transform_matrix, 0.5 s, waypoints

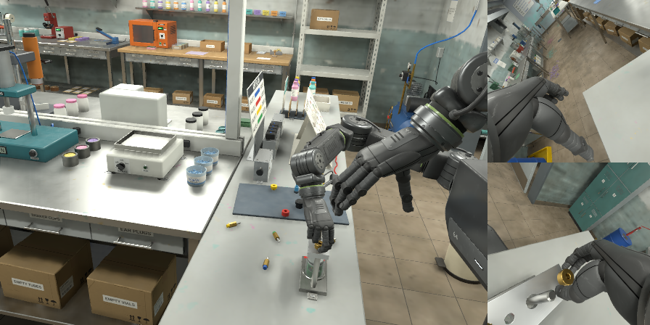R 468 -36 146, 0 -1 -100, -29 96 -1, 25, tips 13 21 105, 20 58 105, 5 58 105, -8 34 55, -18 33 50. L 486 300 455, 0 0 -100, -100 0 0, 81, tips 13 10 103, 18 -89 104, 3 -90 105, -11 -90 102, -24 -88 86. Base. Camera 665 771 719, 0 -91 -41, -100 -3 5
right matrix: -0.957 -0.290 0.004 0.468 -0.290 0.957 -0.012 -0.036 -0.001 -0.012 -1.000 0.146; gripper: 0.025; thumb: 0.013 0.021 0.105; index: 0.020 0.058 0.105; middle: 0.005 0.058 0.105; ring: -0.008 0.034 0.055; little: -0.018 0.033 0.050
left matrix: 0.000 -1.000 -0.002 0.486 -1.000 0.000 0.000 0.300 0.000 0.002 -1.000 0.455; gripper: 0.081; thumb: 0.013 0.010 0.103; index: 0.018 -0.089 0.104; middle: 0.003 -0.090 0.105; ring: -0.011 -0.090 0.102; little: -0.024 -0.088 0.086
base: 0.000 0.000 0.000

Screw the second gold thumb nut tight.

right matrix: -0.992 -0.126 0.003 0.467 -0.126 0.992 -0.004 -0.034 -0.002 -0.004 -1.000 0.146; gripper: 0.004; thumb: 0.013 0.029 0.103; index: 0.020 0.056 0.105; middle: 0.005 0.054 0.104; ring: -0.008 0.034 0.054; little: -0.018 0.033 0.048
left matrix: 0.000 -1.000 -0.001 0.486 -1.000 0.000 0.000 0.300 0.000 0.001 -1.000 0.455
base: 0.000 -0.001 0.001
